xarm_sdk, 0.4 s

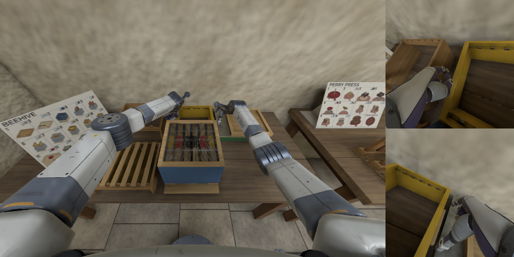R 801 -168 105, 9 25 -96, 100 -2 9, 72, tips 15 -13 123, 15 106 123, 6 43 74, -10 40 66, -22 39 60. L 745 106 113, -4 -24 -97, -67 -72 21, 0, tips 33 -78 94, 29 -110 121, 5 -40 64, -10 -38 59, -22 -37 55. Base. Head 0 46. Camera 130 0 683, 70 0 -72, 0 -100 0
right.set_servo_cartesian([800.7, -168.1, 105.1, 174.9, -14.7, 90.2])
right.set_gripper_position(639)
right.move_thumb(14.7, -12.6, 122.9)
right.move_index(15.4, 105.7, 123.4)
right.move_middle(6.5, 43.5, 74.2)
right.move_ring(-10.2, 40.1, 65.7)
right.move_little(-21.7, 38.7, 59.8)
left.set_servo_cartesian([745.1, 106.4, 113.1, 167.9, -7.5, -41.4])
left.set_gripper_position(0)
left.move_thumb(32.5, -78.3, 94.3)
left.move_index(28.8, -109.6, 121.4)
left.move_middle(5.2, -40.0, 63.6)
left.move_ring(-10.1, -37.6, 58.5)
left.move_little(-22.3, -37.1, 54.6)
base.move(0.0, 0.0, 0.0)
head.move(0.1, 45.9)

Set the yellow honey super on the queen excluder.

right.set_servo_cartesian([802.2, -148.2, 83.6, 174.5, -15.4, 91.2])
right.move_thumb(14.4, -11.8, 122.9)
right.move_index(15.5, 105.8, 123.4)
right.move_ring(-10.2, 40.2, 65.8)
right.move_little(-21.4, 38.7, 59.8)
left.set_servo_cartesian([743.1, 84.8, 94.1, 167.8, -7.5, -41.0])
left.move_index(29.4, -109.5, 121.9)
left.move_middle(5.2, -40.1, 63.6)
left.move_little(-22.2, -37.0, 54.8)
base.move(0.0, -0.1, 0.0)
